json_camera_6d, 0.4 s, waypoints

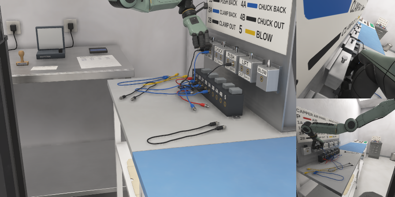R 252 -218 1636, 22 90 39, 18 35 -92, 8, tips 22 37 129, 24 75 130, 8 52 90, -14 48 80. Base. Camera 477, -1 -95 -32
{"arm": {"position": [0.252, -0.218, 1.636], "rotation": [0.960, -0.267, 0.085, 0.180, 0.353, -0.918], "gripper": 0.008, "thumb": [0.022, 0.037, 0.129], "index": [0.024, 0.075, 0.130], "middle": [0.008, 0.052, 0.090], "ring": [-0.014, 0.048, 0.080]}, "base": [0.000, 0.000, 0.000]}

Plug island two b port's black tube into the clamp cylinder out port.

{"arm": {"position": [0.247, -0.225, 1.631], "rotation": [0.943, -0.328, 0.052, 0.183, 0.385, -0.905], "gripper": 0.011, "thumb": [0.022, 0.035, 0.129], "index": [0.023, 0.078, 0.130], "middle": [0.008, 0.052, 0.090], "ring": [-0.014, 0.049, 0.079]}, "base": [0.000, 0.000, -0.001]}
